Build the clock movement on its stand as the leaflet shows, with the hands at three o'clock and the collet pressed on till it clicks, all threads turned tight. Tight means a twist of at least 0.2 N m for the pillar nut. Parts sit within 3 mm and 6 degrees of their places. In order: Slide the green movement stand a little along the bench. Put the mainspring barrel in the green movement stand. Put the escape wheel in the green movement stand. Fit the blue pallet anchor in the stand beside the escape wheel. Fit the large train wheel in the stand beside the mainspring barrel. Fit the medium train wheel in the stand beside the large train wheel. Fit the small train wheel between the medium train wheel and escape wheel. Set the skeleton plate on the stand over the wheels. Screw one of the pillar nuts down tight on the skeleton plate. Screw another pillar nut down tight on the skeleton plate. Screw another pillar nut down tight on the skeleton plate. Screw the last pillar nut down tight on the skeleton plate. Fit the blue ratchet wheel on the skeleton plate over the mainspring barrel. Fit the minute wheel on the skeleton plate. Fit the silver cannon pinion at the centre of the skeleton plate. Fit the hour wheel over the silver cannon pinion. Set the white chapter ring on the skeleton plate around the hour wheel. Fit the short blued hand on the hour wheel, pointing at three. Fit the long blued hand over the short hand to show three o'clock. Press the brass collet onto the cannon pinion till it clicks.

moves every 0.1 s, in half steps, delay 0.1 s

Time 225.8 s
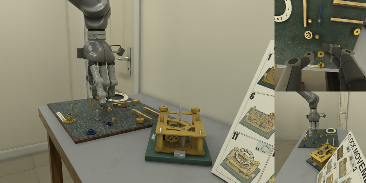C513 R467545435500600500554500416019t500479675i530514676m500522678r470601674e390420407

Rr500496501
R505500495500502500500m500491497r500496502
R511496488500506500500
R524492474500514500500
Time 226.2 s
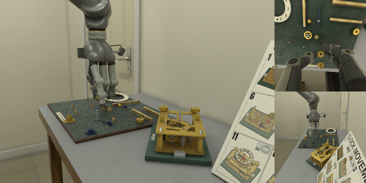C513 R468544434500600500552500415019t500479675i530514676m500522678r470595676e391420407

R539486457500522500500
R554482444500528500500
R562480435500534500500
R563480433498536500500e538502502
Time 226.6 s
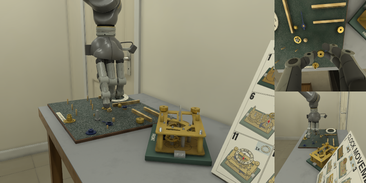C513 R477541425500600500536500407019t500479675i530514676m500522678r470594677e395419406

R563480431498536502500e540504502
R563480431500536500500e545502501
R565480432500536500500e547502500
R565478432498534500500
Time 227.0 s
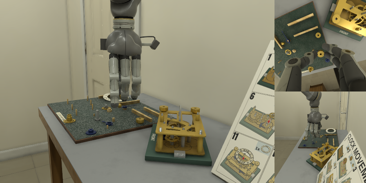C513 R491537410499600500509500400019t500479675i530514676m500522678r470594677e404419406

R563480431498534500500
R563480431500536500500
R563478431500536500500
R565478432498536500500
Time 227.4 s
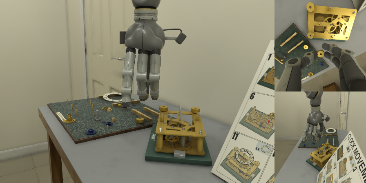C513 R505532395499600500482500402019t500479675i530514676m500522678r470594677e416419405

R563480433498534500500
R565480432500534500500e562514488
R563478431500536500500e564516487
R563482433500534500500e565516483
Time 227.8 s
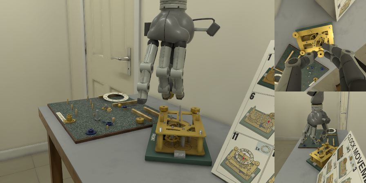C513 R519528380498600500456499410019t500479675i530514676m500522678r470594677e430421403

R558488436500532500500
R550508445500528500500
R539536461500522500500
R523550476500514498500
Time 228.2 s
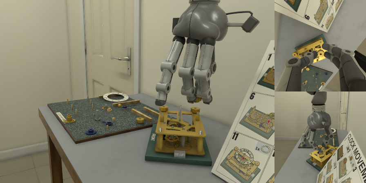C513 R532528367498600500437499423019t500479675i530514676m500522678r470594677e444425399

R508542489
R501524496
R500510500
hold
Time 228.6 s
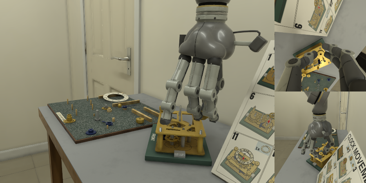C513 R534536364498600500433499426019t500479675i530514676m500522678r470594677e449431399

hold
hold
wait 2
R500500500500500502500
hold
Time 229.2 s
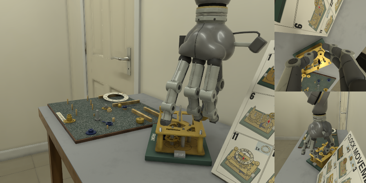C513 R534536365498600500433499425019t500479675i530514676m500522678r470594677e449431399

hold
R498506502
R498512502
R500520502
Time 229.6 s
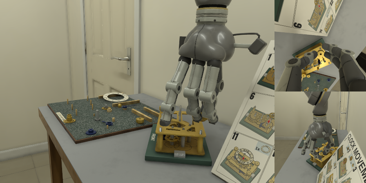C513 R533537365498600500433499425019t500479675i530514676m500522678r470594677e449432399

R500524502
R500522500
R500516498
R500512500
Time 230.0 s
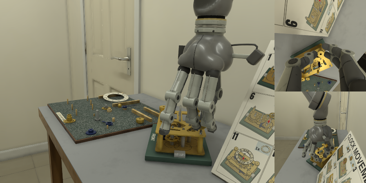C513 R533542365498600500433498425019t500479675i530514676m500522678r470594677e450434399

R500510500
R500506500
hold
hold
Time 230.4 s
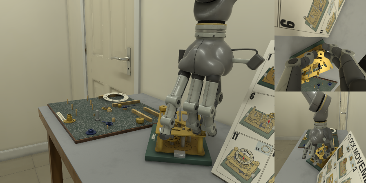C513 R534543365498600500433499425019t500479675i530514676m500522678r470594677e451436400

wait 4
R498502500t500503499m500495499
R495502497t500499500m500499500
R486504487500500498500t500498500i500502500m500502500
R482504478499500496500t500498500i500503500m500503500e488500508
R493504466t500499499i500504500m500504500e502504500
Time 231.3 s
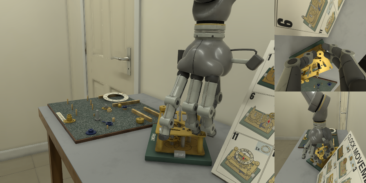C513 R533544364498600501433499425023t500475676i530514676m500522678r470594677e450435400

R512504464m500501500e520508490
R534504493t500508498
R541502531500502500500t500510498
R513500544t500505499i500504501r500509496
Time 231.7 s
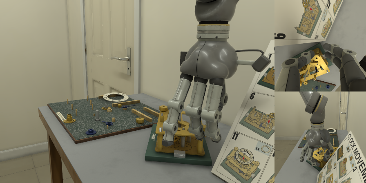C513 R536544360500600500433500425030t500471676i530518676m500525678r470594677e453437399

R479500530t500501500i500505501r500517491
R466500534t500499500r500516491
R468500536m500493498r500511493
R461502502m500491498
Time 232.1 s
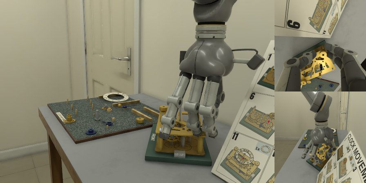C513 R534544367500600500433500426032t500475675i530522677m500531679r470608670e449437401

R456502464m500492498
R482500458m500499500r500502499
R519498467t500499500r500506495
R534500464i500500501m500502501e534512485
